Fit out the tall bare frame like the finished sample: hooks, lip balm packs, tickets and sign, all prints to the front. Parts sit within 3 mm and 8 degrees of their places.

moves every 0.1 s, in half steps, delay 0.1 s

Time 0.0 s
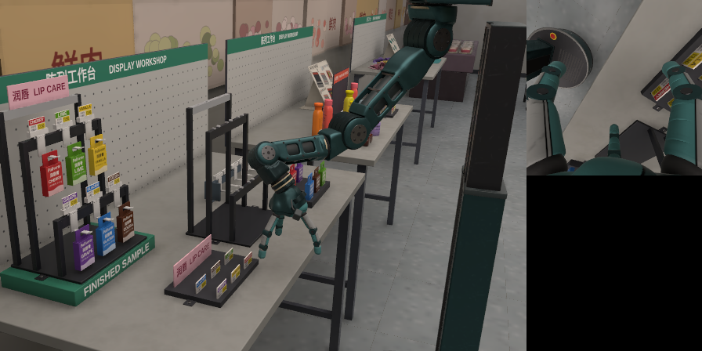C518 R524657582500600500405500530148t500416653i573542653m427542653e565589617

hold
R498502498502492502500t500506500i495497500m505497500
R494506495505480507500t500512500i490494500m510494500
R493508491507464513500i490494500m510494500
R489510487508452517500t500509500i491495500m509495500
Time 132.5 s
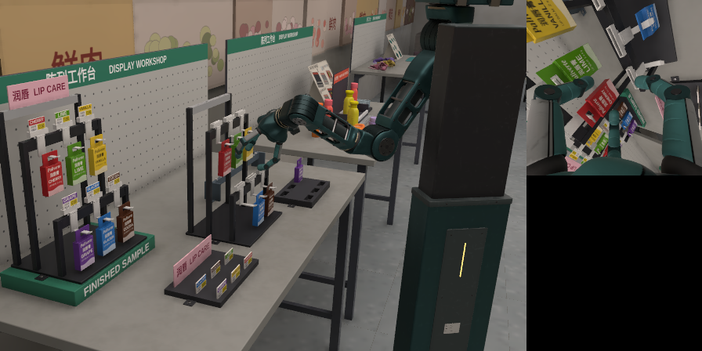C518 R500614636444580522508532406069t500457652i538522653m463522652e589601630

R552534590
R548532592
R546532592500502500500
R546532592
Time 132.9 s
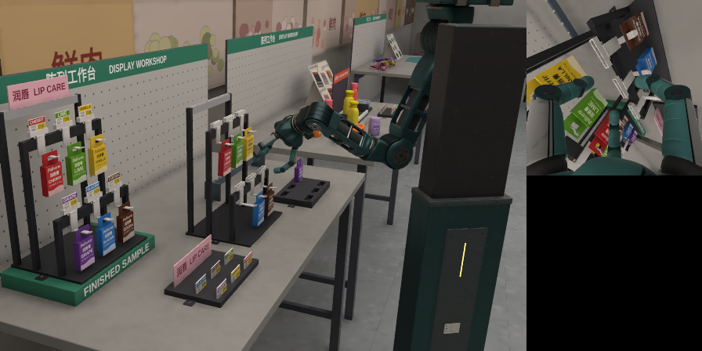C518 R512622655444580522508532406069t500457652i538522653m463522652e604609641

R546532592500502500500
R548532592
R548534592500502500500
R548536592
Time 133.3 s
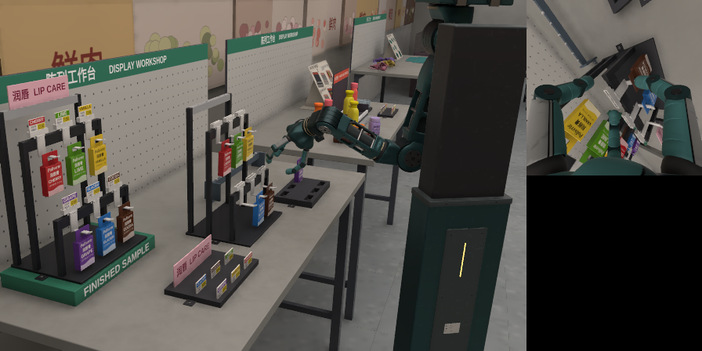C518 R522629676444580522507531405069t500457652i538522653m463522652e617613648

R546536592
R546534590500502498500
R546532592
R546532594
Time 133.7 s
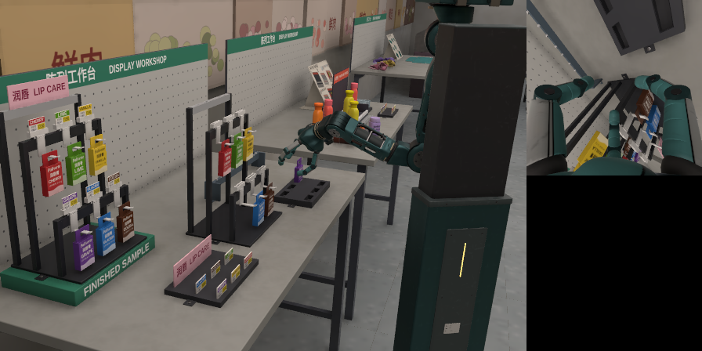C518 R532637696445580522507531405069t500457652i538522653m463522652e627614649

R544532594500502500500
R544532594
R541530595
R541530595500502500500
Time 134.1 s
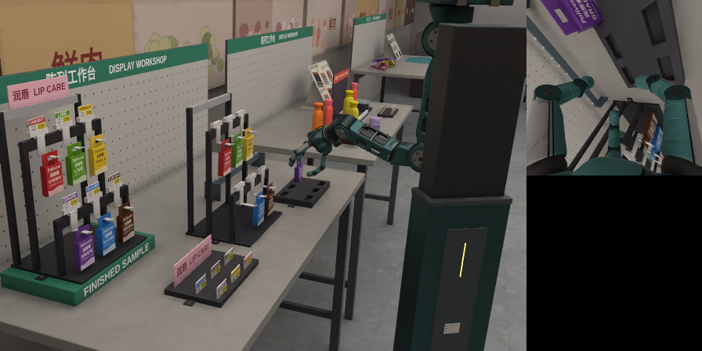C518 R542644717445581522507530405069t500457652i538522653m463522652e629614650

R540530593
R536530589
R530524572
R520518551
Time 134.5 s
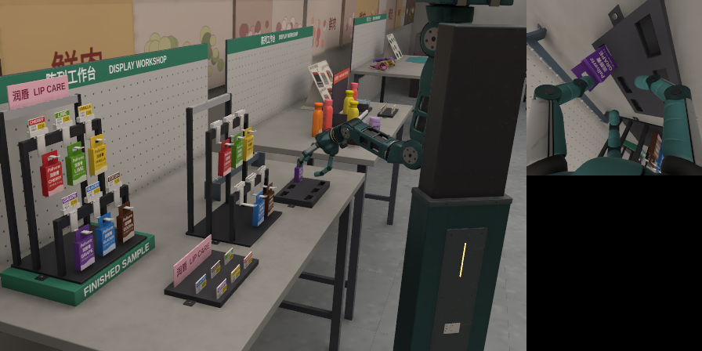C518 R551651737445581521506530405069t500457652i538522653m463522652e625614656

R511510525
hold
hold
hold
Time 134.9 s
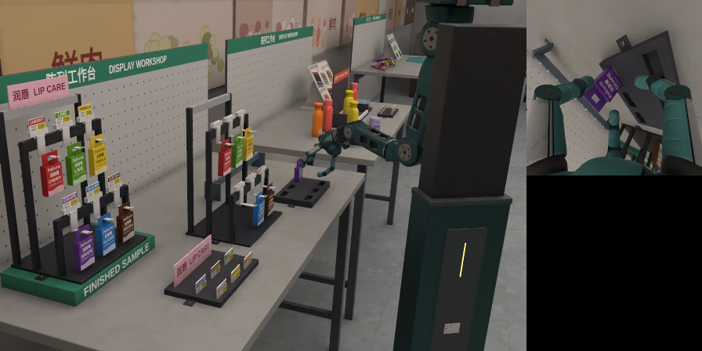C518 R554653744445581522506530405069t500457652i538522653m463522652e623613660

hold
R490510503498498500500
R479520506
R475522507
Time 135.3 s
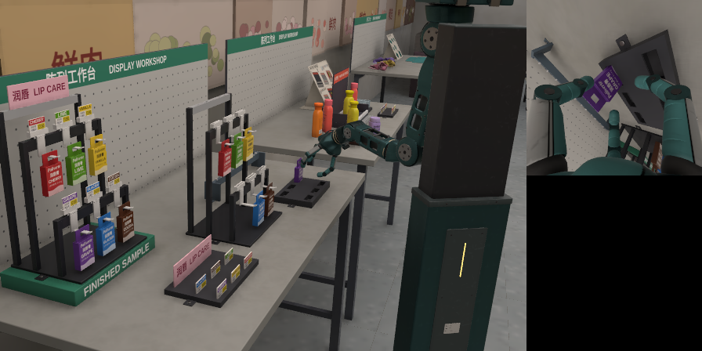C518 R553654744445581521506529405069t500457652i538522653m463522652e623613660

R477518507t500503500i497498500m502499500
R479516508t500508500i493496500m507496500
R483512506t500505500i496498500m504498500
R492508503500498500500t500504499i494497499m506497499
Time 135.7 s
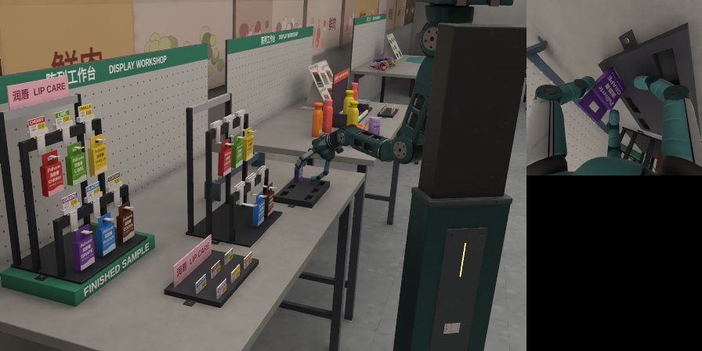C518 R548659746445581521507529405065t500460652i535520653m464521652e620612664

Rt500506498i491495497m509495498
Rt500509498i489494497m511494497
hold
Rt500510498i494497498m511494497
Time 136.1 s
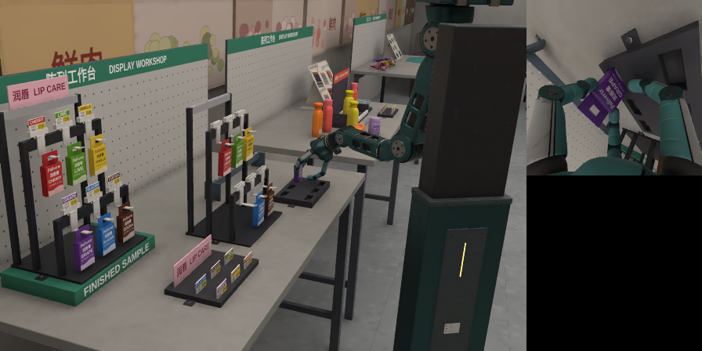C518 R547660746445581520507529405052t500463652i526515651m468518652e619612665

hold
R500498500
R500488500
R498476500
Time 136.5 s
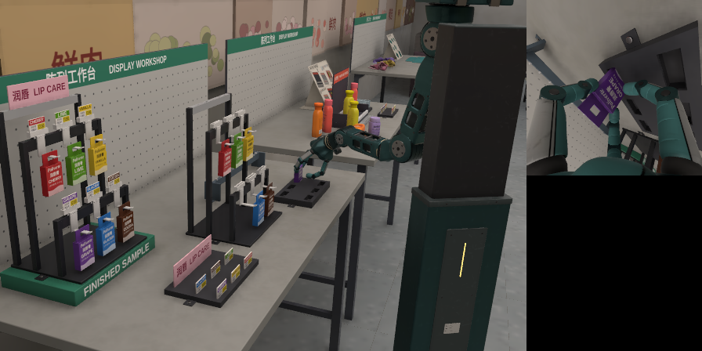C518 R547659746445581520508529405047t500464652i521512649m469518652e619612665

R497470494
R496470479
R493474453
R490480426502500500500
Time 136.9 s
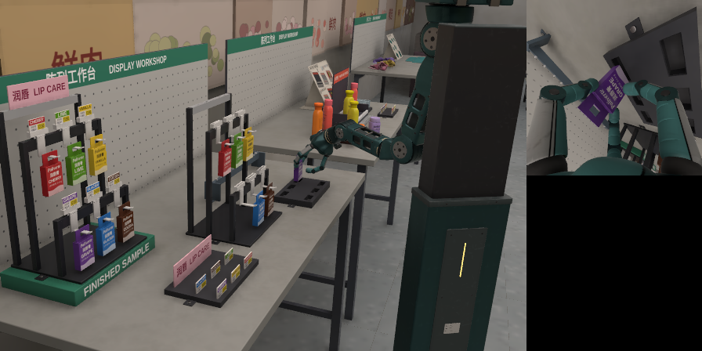C518 R546653743445581520508529405047t500464652i521512649m469518652e620612663

R484484408502498502500
R483488399
R483494399502498502500
R483498399
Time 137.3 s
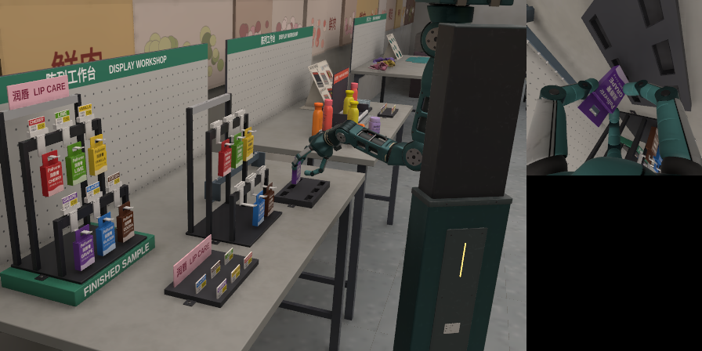C518 R543650723444580521508530405047t500464652i521512649m469518652e626614653

R482502397500498502500
R482504397
R482506397500496500500
R481506399
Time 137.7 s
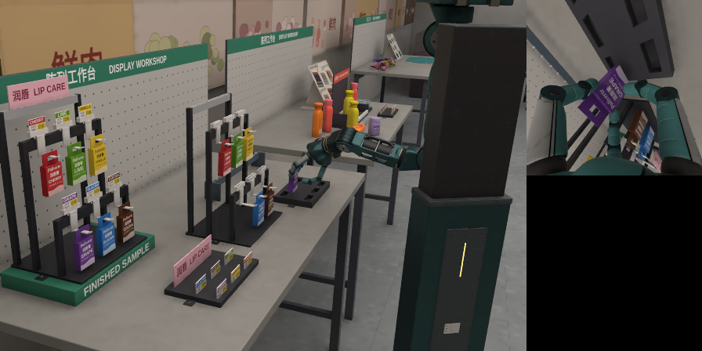C518 R539650700443580522508532405047t500464652i521512649m469518652e634614647

R479508399500498502500
R479510399
R477512399
R473510400
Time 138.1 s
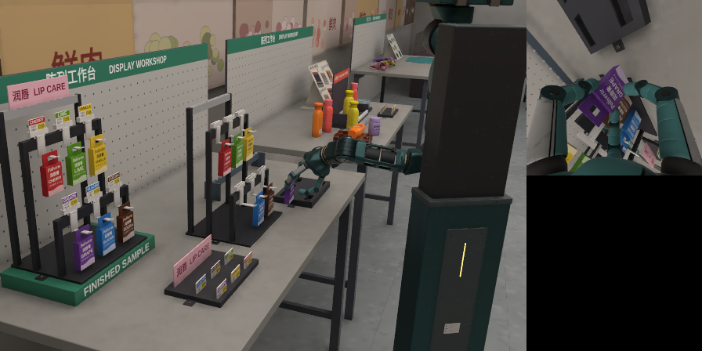C518 R535652678443579522509533406047t500464652i521512649m469518652e636614648

R471510400
R469512402
R465510403498500500500
R461508403
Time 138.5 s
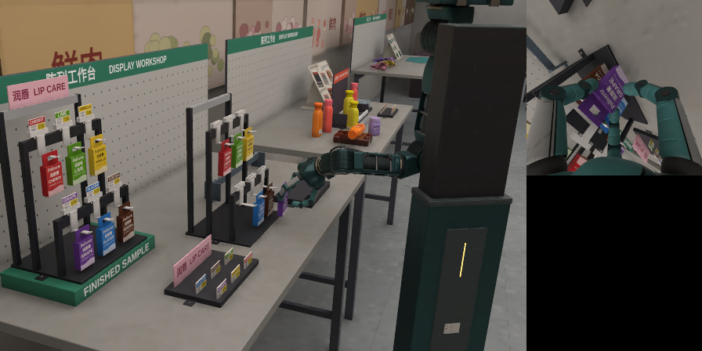C518 R528654656442579522509532406047t500464652i521512649m469518652e628614647

R459508403498502500500
R456506406
R456502410498502500500
R455500416498502502500
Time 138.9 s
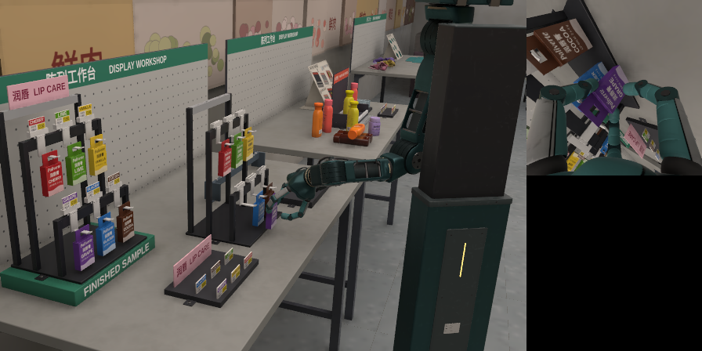C518 R519656635442579522507532406047t500464652i521512649m469518652e613612639

R463498433498502502500
R473496455
R486498478
hold
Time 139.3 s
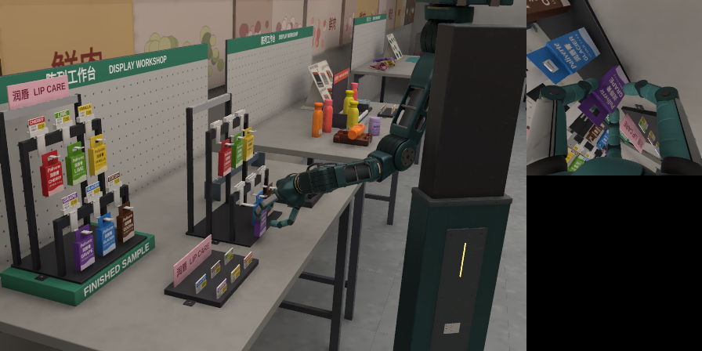C518 R511655622442578523505532405047t500464652i521512649m469518652e601606628

R502500500
hold
R498500502
R487500505498500496500
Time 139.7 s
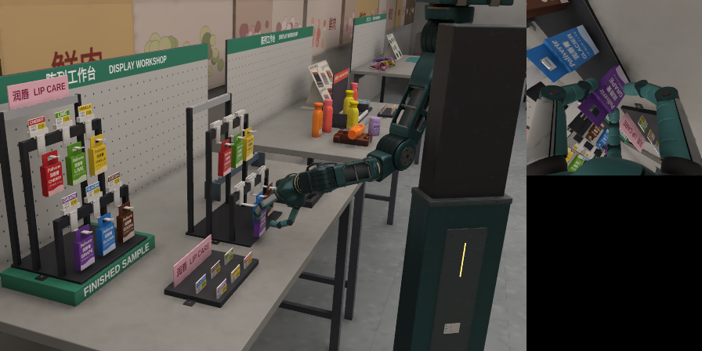C518 R511655622442578522505531405047t500464652i521512649m469518652e601606628

R477500509499502494500
R473500511
R473500511500500498500
R475502509
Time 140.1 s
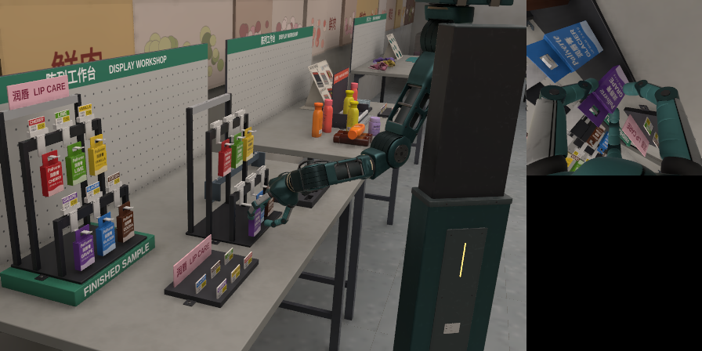C518 R507656624445580522506530405047t500464652i521512649m469518652e596604627

R479502510
R485506506
R492510503i500500501m510493497
Rm510493497
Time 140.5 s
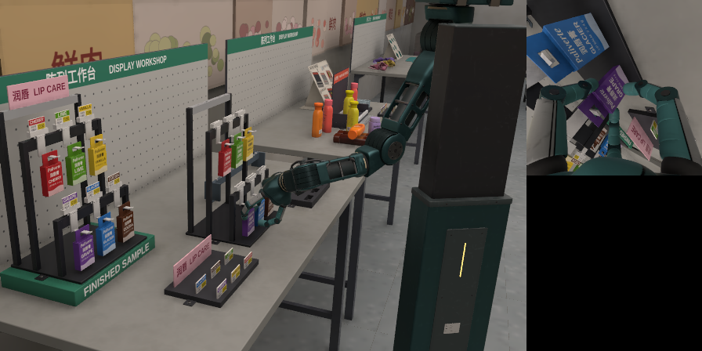C518 R503657625445580522506530405047t500464652i521512649m469518652e592602627

Rm510493497
Rm510493497
Rm510493497
Rt500506499m508494498
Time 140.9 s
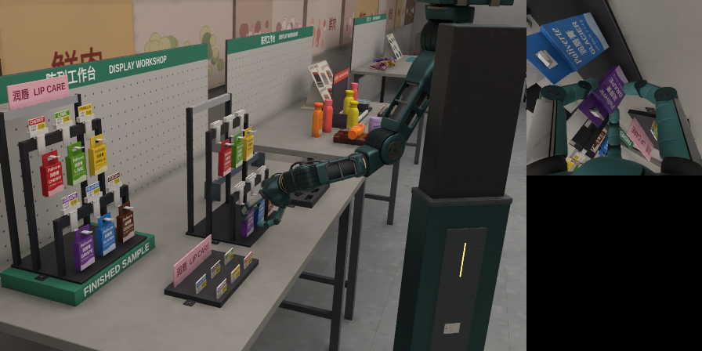C518 R502657626445580522506530405047t500464652i521512650m469518652e592601627

R500504500t500502500m503498500
Rt500499500m499500500
Rt500499500i501501500m499501500
Rt500499499i502501500m499501499
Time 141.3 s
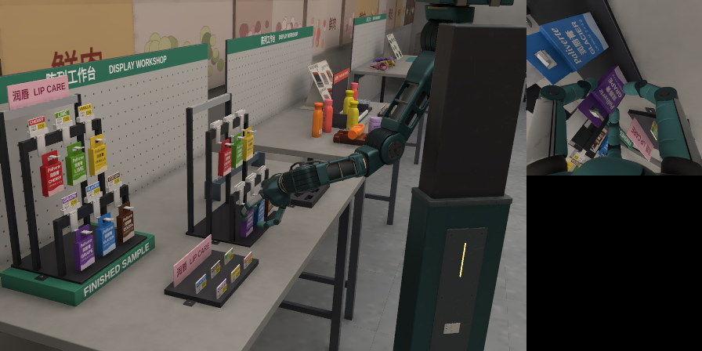C518 R502657625445580522506531405050t500462652i521512650m467519652e592601626

Rt500498499i503502500m499501499
Rt500496500i504503501m497502500
Rt500496500i504502500m497502500
Rt500498501i505503501
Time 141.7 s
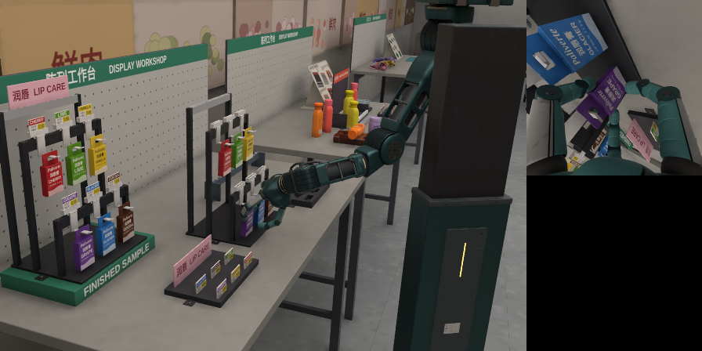C518 R502658626445580522506531405056t500459652i524514650m465520652e592601626

R500498500t500501500i508505501m500500501
Ri508505502
Rt500501500i507504502
hold
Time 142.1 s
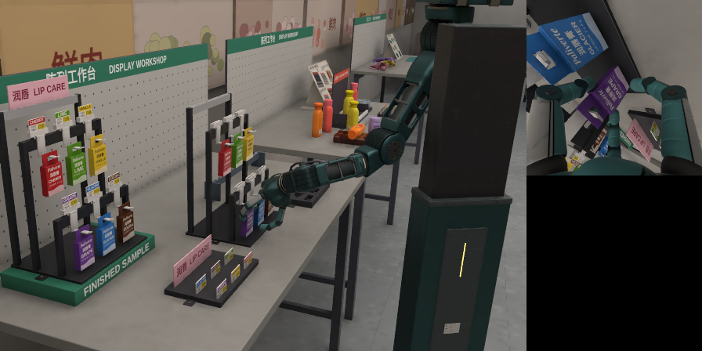C518 R502657626445580522506530405063t500459652i532519651m464521653e592601626

hold
R515490494t500499500i501501500
R531482489t500502500i498499500m503498500
R547484493498496498500t500508500i493496500m508496500
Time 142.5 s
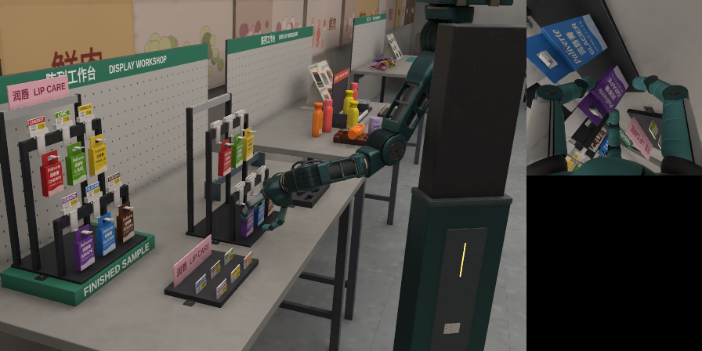C518 R504656625445580522506530405065t500459652i535520652m464521653e593602627

R558488501497490494500t500511500i490494500m511494500
R570492520494484485500t500511500i490494500m511494500
R578496537492478481500t500511500i490494500m511494500
R581496548492476479500t500511500i490494500m510494500
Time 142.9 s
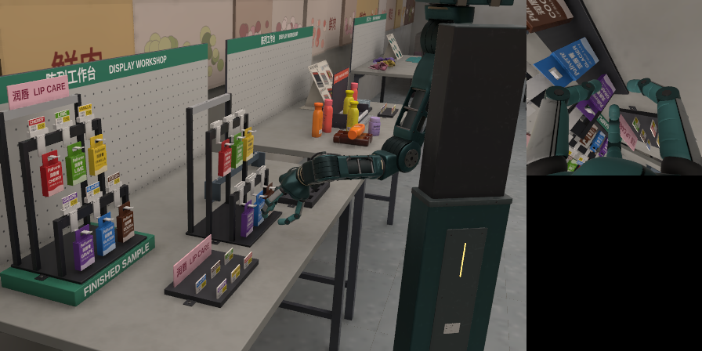C518 R518654626450585514517526405041t500471652i525515652m475514653e605609633

R577492547492476479500t500503499i496498498m505497498
R558494535494480481500t500501500i499499500m502499499
R539496525497486488500t500501500i499500500m501500500
R521498512t500504499i495497499m505497499
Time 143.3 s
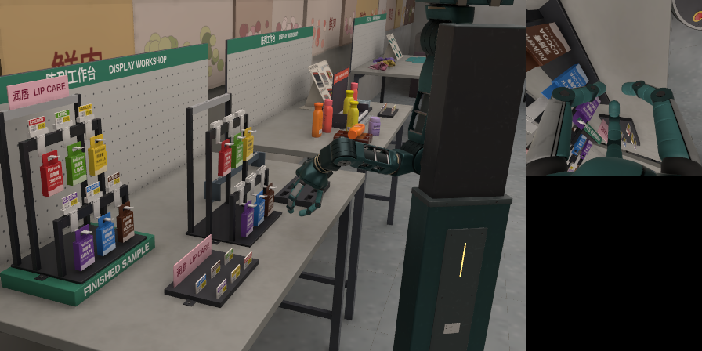C518 R534653635461592502536517408028t500476652i519511652m482511652e621613643

R506500503500498498500t500501500i499499500m501500500
Rt500501500i499499500m501499500
Rt500503499i496498498m504498498
Rt500500501i501501501m499501501
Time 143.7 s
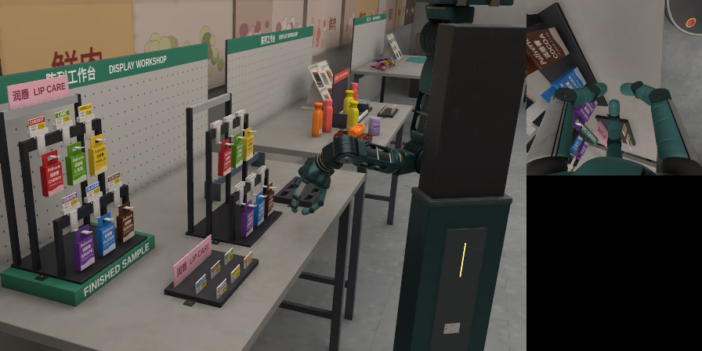C518 R535653636463593501538517409023t500479652i517510652m484509652e623614645

Rt500502500i497498499m503498499 B500500494
Rt500499501i501501501m498501501 B500500483
Rt500502499i498499499m502499499 B500500470
Rt500500501i501501501m498501501 B500500458
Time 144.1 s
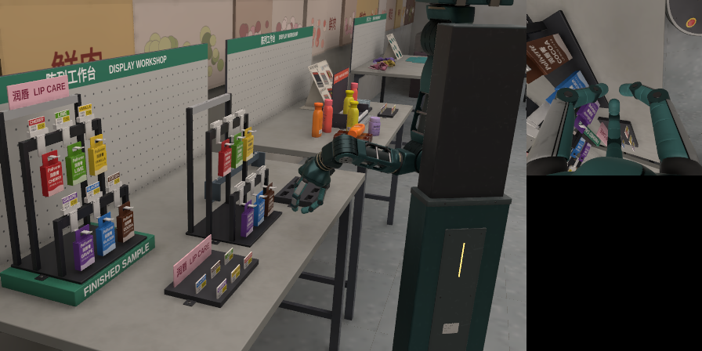C518 R536653639463593503535517408020t500480652i516509651m485509652e624614645

R500500502 B500500448
R502500502500502500500 B500500440
B500500434
R500500500 B500500428
